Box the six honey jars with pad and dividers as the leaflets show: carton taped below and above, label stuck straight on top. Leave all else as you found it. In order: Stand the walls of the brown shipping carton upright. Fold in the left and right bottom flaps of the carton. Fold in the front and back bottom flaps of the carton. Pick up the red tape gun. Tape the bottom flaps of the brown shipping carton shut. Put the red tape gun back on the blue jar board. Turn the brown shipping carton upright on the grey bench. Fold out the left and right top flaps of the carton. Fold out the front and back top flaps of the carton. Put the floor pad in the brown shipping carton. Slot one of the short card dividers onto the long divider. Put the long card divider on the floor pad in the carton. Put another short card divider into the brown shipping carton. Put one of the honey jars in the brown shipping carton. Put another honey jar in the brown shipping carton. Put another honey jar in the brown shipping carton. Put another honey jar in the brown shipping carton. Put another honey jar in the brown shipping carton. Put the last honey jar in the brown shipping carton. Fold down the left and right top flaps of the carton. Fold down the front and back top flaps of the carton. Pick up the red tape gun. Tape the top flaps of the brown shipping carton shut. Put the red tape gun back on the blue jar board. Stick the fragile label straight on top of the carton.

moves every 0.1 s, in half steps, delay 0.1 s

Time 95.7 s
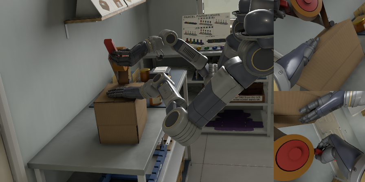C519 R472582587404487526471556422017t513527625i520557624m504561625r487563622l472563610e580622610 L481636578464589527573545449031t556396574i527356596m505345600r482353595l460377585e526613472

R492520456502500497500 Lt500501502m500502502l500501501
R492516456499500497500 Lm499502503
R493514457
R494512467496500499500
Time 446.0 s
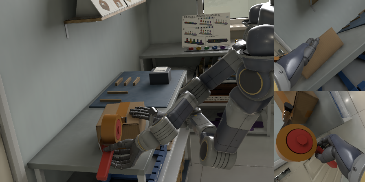C519 R464644501401506512511588547017t512532624i519565626m505562625r488559621l472558609e548614544 L500661571445577532565564460031t555396574i527355594m505347602r483355597l460376584e550634466

R501498503t503536483i502475490l499500500 Li500501502
R499498484
R499498470 Li500501501l504514513
R500498478 Ll504514514
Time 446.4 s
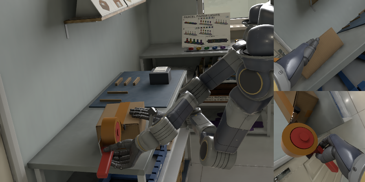C519 R464644499401506512511588547017t514532624i518566626m504562625r487556620l473557609e548613544 L500661572445577532565564460030t555396574i527355596m505347602r483355597l460377584e550634466

Ri502472489
Li500501501
Rt498534483i504470488
R502500501503500499500
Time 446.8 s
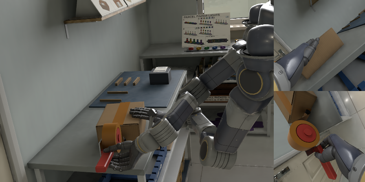C519 R464644497401506512511588546016t518534624i514568626m503561625r488553619l472557609e547613541 L500660571444577532565564459030t555396574i527356596m505347602r483355597l460377585e550634466

R501508503508498498500t494533483i504468487m501490495 Ll503513512
R501516506514498497500
R503520507514498497500t496533484i499470488
R503520507513496499500 Ll504514512
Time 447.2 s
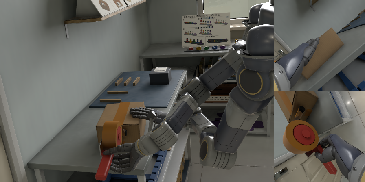C519 R464647498401507511511585552016t516533624i520568626m503562625r487556620l472557609e547613540 L500660571444577532565564459030t555396574i527356596m505347602r483355597l460377585e550634466

R503512509508498498500
R503502517t495533484i505468488m502490496
R504496519503500499500
R502496518
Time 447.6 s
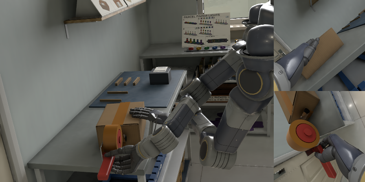C519 R464649500401507510511583555017t517533624i519568627m503561625r488554619l472557609e548614541 L500660572444577532565564459030t555396574i527356596m505347602r483355597l460377585e550634466

R502498518i499470488
R502498511t498536483i498474489
R500498486i496478490m500491496l501499500 Ll504514513
R499498470 Li500501501
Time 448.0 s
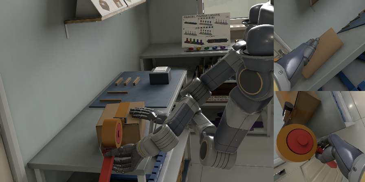C519 R464649502401507510511582556016t513530624i526562626m504561625r487559621l472558609e548614543 L500660572444577532565564459030t555396574i527356596m505347602r483355597l460377585e550634466

R499498477
hold
Rt501536483i498476490r501493497
hold
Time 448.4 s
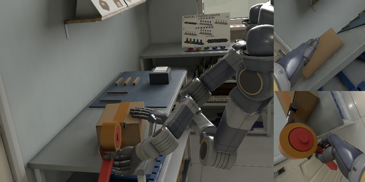C519 R464649497401507510512582556017t513531624i522564626m504561625r487558621l473557609e547613539 L500660571444577532565564459030t555396574i527356596m505347602r483355597l460377585e550634466

R502494501499500502500
R502474494489498502500 Li500501502
R501454488478494500500i500473489l500501500
R500444486474494499500
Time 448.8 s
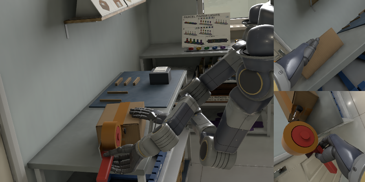C519 R464645496401507509510586550017t515532624i519566626m504561625r487556620l473556609e547613540 L500660571444577532565564459030t555396574i527356597m505347602r483355597l460377585e550634466

R500444486473494501500 Ll504514513
R499442487472494502500t497534483i505470488r501499500l500499500 Li499502503
R498436489473494504500
R499422497473496504500 Li499504504l504514513
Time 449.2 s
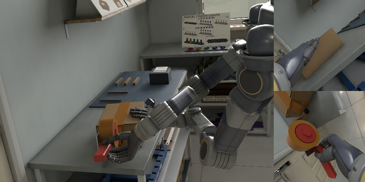C519 R463633493400507502508595530016t517533624i519567626m504561625r488554619l473557609e547612546 L500660572444577532565564460030t555396574i527356597m505347602r483355597l460377585e550634466

R503408507472498502500t495534484i499471488r500497498l500501500 Li500505505
R504400512470500501500 Li500501500
R503404514473500504500i494473489r500494497 Li500500499
R502442508483500503500t498538482i489482493m500492497l501497499 Li500500498
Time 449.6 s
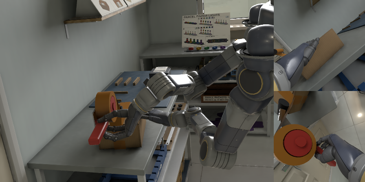C519 R464613494400505500505600507016t514529625i530559624m504560625r488559621l473559609e546610551 L500660572444576533565565460029t555396574i526357598m505347602r483355597l460379587e550634466

R501480503 Li500500498
Ri499476490m501492497r501495498l500499500 Li500500498l504512511
Rt497534483i500470487 Li500500498
R502494508502500501500t494532484i499468487 Li500500498
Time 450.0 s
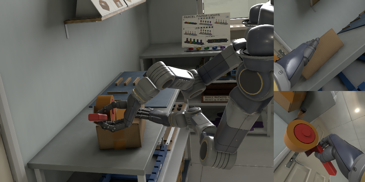C519 R464608494400505499505600502016t518534624i522568627m504561626r488556620l474556608e545608552 L500660572444576532565565460030t555396574i526357597m505347602r483355597l460378587e550634466

R506472538492500502500i496470488l499501500 Li500500498l504512510
R509448572481500504500 Li500503501
R509436586474500506500t497535484i492474490l501500500 Li501499496l504511510
R509434586474500506500t498538483i490479491r501493497l502497499 Li501500497
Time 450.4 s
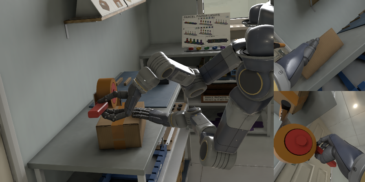C519 R465601505400502499502600491016t514529624i530560625m505560625r488559621l472558609e548609558 L500660572444577532565564460030t555396574i527357597m505347602r483355597l460377585e550634466

R509436586474502506500 Li501499496
R509436586474502506500t499536483i499473488l499500500 Li500501502
R508434583475500505500 Li499501503
R508438583475500505500 L506516499
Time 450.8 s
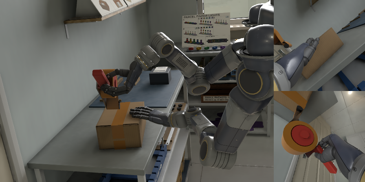C519 R467586523400498500498595469016t517533624i521567627m504561626r488556619l474556608e554611569 L500661572444577532565564459030t555396574i527356595m505347602r483355597l460377584e550634466

R504462593481508506500 L506502499
R499488604488514504500 L505486496l505513512
R497498607489516502500 L511474473i500500501
R497498604489516505500 L514464447501500496500l503510508
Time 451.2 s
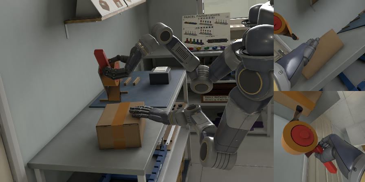C519 R467580546400495507493590456016t517533624i522566626m504561626r488556620l473557608e560613576 L500658571446578532566563459029t555396574i527357597m505347602r483355597l463383591e551634465

R499498601491516503500 L506458427502498494500
R499496601491516503500 L493454415502500494500l498498499
R499498601491514503500 L480458409500500493500i500500499l497492493
R498500603491514503500t496534483i498471488r500497499 L470460409500500490500l497491492
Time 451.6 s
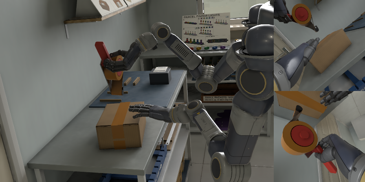C519 R466580570402494519485585449016t517532624i522566626m504561626r488556620l473557608e567615581 L501649555449580532569560459030t555396574i527357597m505347602r483355597l463388596e556640452

R499500604493514503500 L463460409499500487500l498492493
R501500605495514504500 L460458410499500487500i500499500l498495495
R504502604496512502500i494473488r501494497 L457460410498498489500l499497497
R507502604496510502500t498536483l501499500 L456460409498498489500
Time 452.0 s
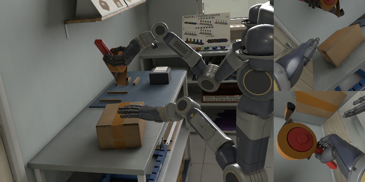C519 R466581594405493529477581445016t515531624i526564626m505561626r488558621l473557609e572615585 L492640535457585531574553459030t555396574i527356596m505347602r483355597l460378587e564642442

R507502604496508502500 L457460407499500487500
R508504602497508501500 L458460409499500487500
R508504602499510502500 L457462410497500486500
R508502595499510502500 L460464417498500489500
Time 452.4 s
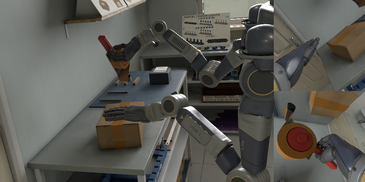C519 R467582618407493536473578444016t515531624i526564626m505561626r489558620l473557609e574612590 L483632515465589530579545459030t555396574i527356597m505347602r483355597l460377585e565643440

R505500557 L477476448499500494500
R503496514 L494490481499500497500
R502494497t499536483i494473488l501499500
L502500497
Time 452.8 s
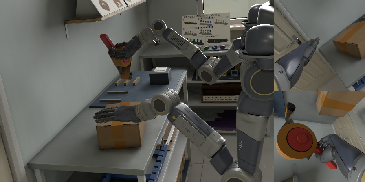C519 R468583629408492539470577444016t515531624i525564626m505561626r489558620l473557609e575609592 L478628506469591530581541458030t555396574i527356597m505347602r483355597l460377585e561642440

R501504496t500536483i496473488l499500500
R501546496
R502582497r500498499l499501500
R502560497500500500500
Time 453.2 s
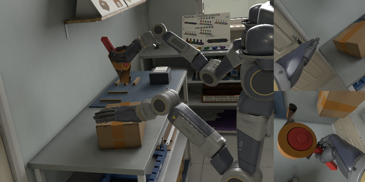C519 R468590629408493539470577444016t515531624i525564626m504561625r489558620l473556609e576611591 L478628506469591529581541458030t555396574i527356597m505347602r483355597l460377585e561642440

R502516497
hold
hold
Ri494472487
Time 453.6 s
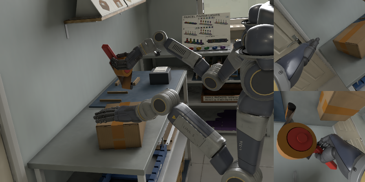C519 R468595629408492539470577444016t516531624i526564626m505561626r489558620l473557609e577616588 L478628506469591529581541458030t555396574i527356597m505347602r483355597l460377585e561642440

hold
R501496496
R503494492i500472488
hold
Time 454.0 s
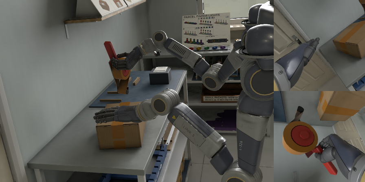C519 R468595629408493539470577444016t516532624i519565626m504560625r489555619l473557609e577616588 L478628506469591529581541458030t555396574i527356597m505347602r483355597l460377585e561642440

hold
hold
Ri495471487
hold
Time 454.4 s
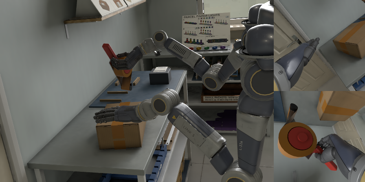C519 R468595628408493539470577444016t516531624i525564626m504561626r489557620l473557609e578616588 L478628506469591529581541458030t555396574i527356597m505347602r483355597l460377585e561642440

B500497500
B500493501
B501488502
B501484502
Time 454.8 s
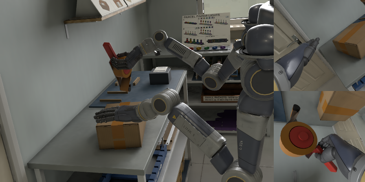C519 R468595629408492539470577444016t516531624i522565626m504561625r489556619l473557609e578616589 L479628507469590530581541458030t555396574i527356597m505347602r483355597l460377585e562642442

B501480503
B501476503
B502473504
B502469504
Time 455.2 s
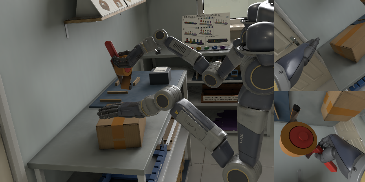C519 R470595638408493538470577443016t516531624i522565626m504561625r489556619l473557609e579616598 L481628516469591529581541459030t555396574i527356597m505347602r483355597l460377585e564642450

B502465505
B502461506
B502458506
B503455506
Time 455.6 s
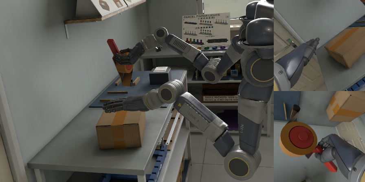C519 R471595651407493536471577443016t516531624i522565626m504561625r489556619l473557609e581616612 L485628529469591529582541460030t555396574i527356597m505347602r483355597l460377585e569642464

B503452507
B503449507
B503446507
B504443508
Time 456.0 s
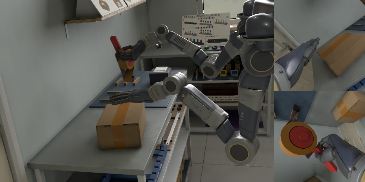C519 R473595669406493534473577442016t516531624i522565626m504561625r489556619l473557609e584616632 L489628548468591528583541462030t555396574i527356597m505347602r483355597l460377585e575642483

B504441509
B504439509
R501496498 B504437508
B504435509
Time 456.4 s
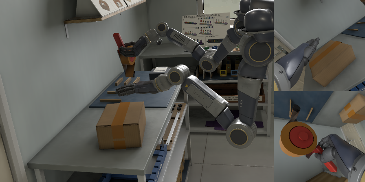C519 R475595692406493532474577442016t516531624i522565626m504561625r489556619l473557609e587616657 L494628571467591527584541464030t555396574i527356597m505347602r483355597l460377585e581642508

B504434509
B504433510
B504432510
B504431510
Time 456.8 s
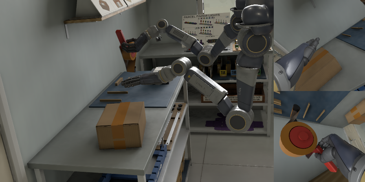C519 R477595716405492529476577441016t516531624i522565626m504561625r489556619l473557609e589616684 L499628596466591526585541467030t555396574i527356597m505347602r483355597l460377585e588642536

B504430509
B504430509
B504430510
B505430510
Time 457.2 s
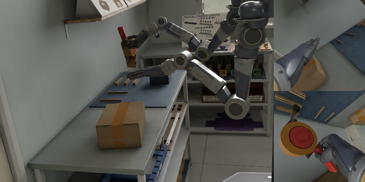C519 R478595743404493526478577440016t516531624i522565626m504561625r489556619l473557609e591616714 L504628623466591525586541469030t555396574i527356597m505347602r483355597l460377585e594642565

B505431510
B504432510
B504432509
Rt498535484m501491496r500498499 B504433509
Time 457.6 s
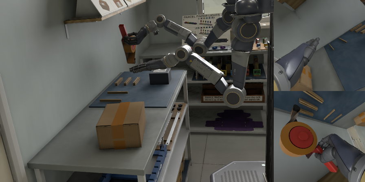C519 R477595768403493523480577439016t516531624i522565626m504561625r489556619l473557609e592616743 L507628649465591524587541472030t555396574i527356597m505347602r483355597l460377585e599642595

B504435509
B504437509
B504439509
B503441508
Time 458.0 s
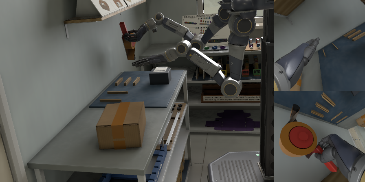C519 R477595793402493521481577439017t516531624i522565626m505561626r488557619l473557609e592616771 L510628675464591523587541474030t555396574i527356597m505347602r483355597l460377585e604642623

B503444508
B503446508
B503448507
B503451507
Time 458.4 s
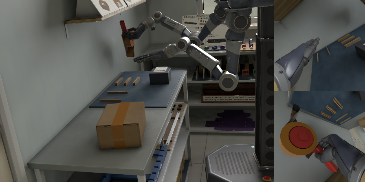C519 R476595813402492518483577438017t516531624i522565626m505561626r488557619l473557609e591616795 L512628696464591522588541476030t555396574i527356597m505347602r483355597l460377585e607642647

B503455506
B503458506
B502462505
B502465505
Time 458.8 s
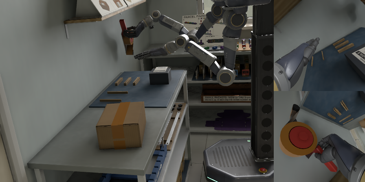C519 R474595830402493516484577438017t516531624i522565626m505561626r488557619l473557609e590616814 L513628714463591521589541478030t555396574i527356597m505347602r483355597l460377585e609642667

B502469505
B502472504
B501476503
B501480503
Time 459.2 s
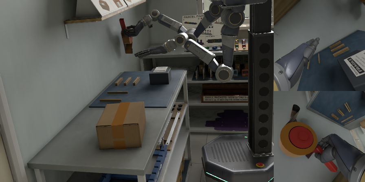C519 R473595841401493515485577438017t516531624i522565626m505561626r488557619l473557609e589616828 L513628725463591521589541479030t555396574i527356597m505347602r483355597l460377585e610642680

B501485502
B501489501
B500492501
hold
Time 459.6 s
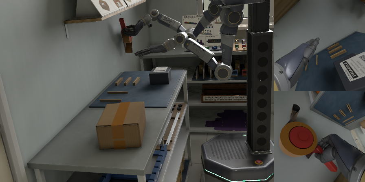C519 R473595846401493514485577438017t516531624i522565626m505561626r488557619l473557609e588616835 L513628731463591521589541480030t555396574i527356597m505347602r483355597l460377585e610642687

hold
hold
hold
hold
